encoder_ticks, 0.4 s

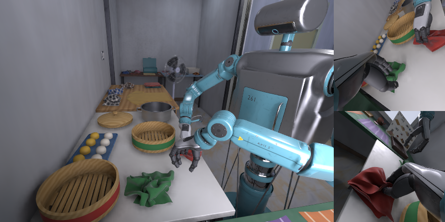R joints 29 52 -54 116 51 -41 -5, 404 -149 798, 7 10 -99, 57 81 12, 4, tips 15 37 124, 21 55 125, 5 57 125. L joints 62 25 -61 91 61 -64 -5, 526 39 893, 0 0 -100, -51 86 0, 33, tips 15 -23 124, 21 -71 125, 4 -71 126. Torso joints 305. Base. Camera 793 428 1274, -41 -84 -36, -90 42 3
2381,2645,1438,3364,2627,1581,1995,4,15,37,124,21,55,125,5,57,125,2754,2337,1349,3085,2745,1324,1988,33,15,-23,124,21,-71,125,4,-71,126,305,0,0,2048

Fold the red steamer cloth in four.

2390,2638,1435,3362,2624,1559,1999,21,14,24,125,22,68,127,4,69,127,2754,2337,1349,3084,2746,1324,1988,34,15,-22,124,21,-71,125,4,-71,125,305,0,0,2048
